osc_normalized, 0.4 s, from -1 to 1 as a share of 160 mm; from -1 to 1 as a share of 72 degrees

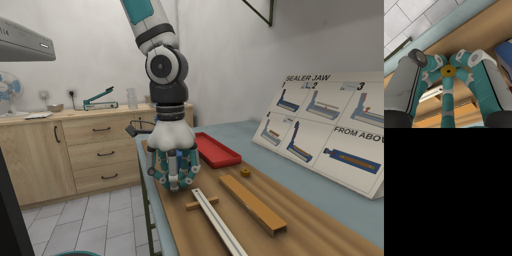R 518 -228 38, -1 0 -100, 99 15 -1, 20, tips 0 -17 145, 17 -5 145, 11 15 146, -11 15 145, -17 -5 145. Camera 473 -615 266, 22 94 -25, 97 -24 -4

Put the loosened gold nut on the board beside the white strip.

[-0.007, 0.001, -0.054, 0.001, 0.003, -0.021, 0.92, 0.000, -0.040, 0.021, 0.058, -0.028, 0.034, 0.041, 0.061, 0.036, -0.039, 0.059, 0.037, -0.069, -0.035, 0.041]
